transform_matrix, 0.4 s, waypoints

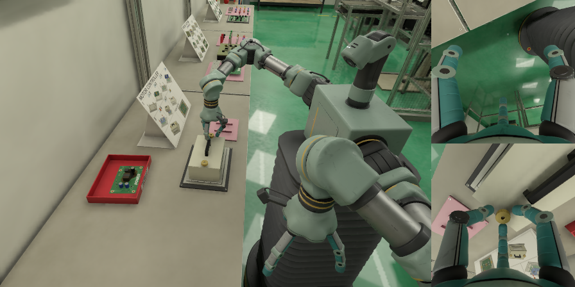R 450 -292 110, 0 0 -100, 100 10 0, 38, tips 0 -27 147, 23 14 147, -23 13 147. L 299 396 311, 0 0 -100, 0 -100 0, 142, tips 0 82 147, 71 -41 147, -71 -41 147. Base. Camera 492 703 823, -5 -79 -61, -100 5 1
right matrix: -0.100 0.995 -0.001 0.450 0.995 0.100 0.001 -0.292 0.001 -0.001 -1.000 0.110; gripper: 0.038; thumb: 0.000 -0.027 0.147; index: 0.023 0.014 0.147; middle: -0.023 0.013 0.147
left matrix: 1.000 0.000 -0.002 0.299 0.000 -1.000 -0.001 0.396 -0.002 0.001 -1.000 0.311; gripper: 0.142; thumb: 0.000 0.082 0.147; index: 0.071 -0.041 0.147; middle: -0.071 -0.041 0.147
base: 0.000 0.000 0.000

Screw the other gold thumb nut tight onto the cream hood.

right matrix: -0.135 0.991 -0.002 0.450 0.991 0.135 -0.001 -0.292 -0.001 -0.002 -1.000 0.109; gripper: 0.030; thumb: 0.000 -0.021 0.147; index: 0.018 0.011 0.147; middle: -0.018 0.011 0.147
left matrix: 1.000 0.000 -0.002 0.299 0.000 -1.000 -0.002 0.396 -0.002 0.002 -1.000 0.311
